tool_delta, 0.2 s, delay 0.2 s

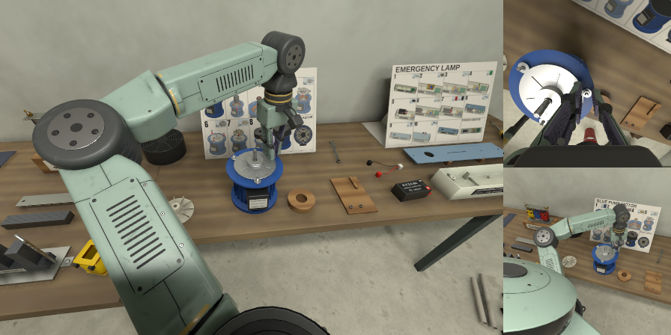R 60 364 463, 0 100 0, 87 0 49, 17. Base. Camera 513, 0 68 73, 100 0 0

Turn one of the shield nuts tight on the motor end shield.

R500500502500500546483 B500500500
